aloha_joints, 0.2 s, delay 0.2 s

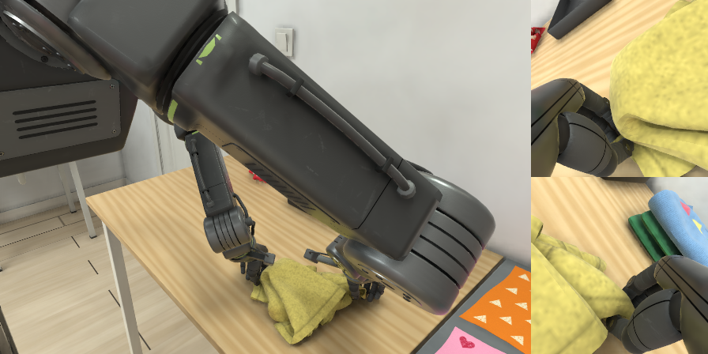R joints 43 38 -91 80 12 -31 66, 494 -162 776, 0 0 -100, 95 32 0, 0, tips 15 40 100, 17 50 105, 3 50 104, -11 48 103, -23 49 92. L joints 58 1 -130 83 31 -79 145, 367 5 772, -4 -2 -100, -88 -48 5, 0, tips 15 -39 101, 18 -52 105, 3 -51 105, -11 -48 102, -23 -50 92. Torso joints 862. Base. Camera -16 -506 1311, 57 71 -42, 78 -63 -1
[1.015, 0.015, -2.264, 1.454, 0.537, -1.387, 2.539, 0.00, 0.015, -0.039, 0.101, 0.018, -0.052, 0.105, 0.003, -0.051, 0.105, -0.011, -0.048, 0.102, -0.023, -0.050, 0.092, 0.744, 0.663, -1.583, 1.389, 0.216, -0.540, 1.150, 0.00, 0.015, 0.040, 0.100, 0.017, 0.050, 0.105, 0.003, 0.050, 0.104, -0.011, 0.048, 0.103, -0.023, 0.049, 0.092, 0.862, 0.000, 0.000, 0.000]

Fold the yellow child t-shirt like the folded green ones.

[1.010, 0.012, -2.264, 1.449, 0.537, -1.386, 2.539, 0.00, 0.015, -0.054, 0.094, 0.017, -0.037, 0.100, 0.003, -0.045, 0.102, -0.011, -0.046, 0.102, -0.023, -0.048, 0.092, 0.744, 0.663, -1.583, 1.390, 0.216, -0.541, 1.150, 0.00, 0.016, 0.054, 0.093, 0.017, 0.037, 0.100, 0.004, 0.044, 0.102, -0.011, 0.045, 0.103, -0.023, 0.047, 0.092, 0.862, 0.000, 0.000, 0.000]
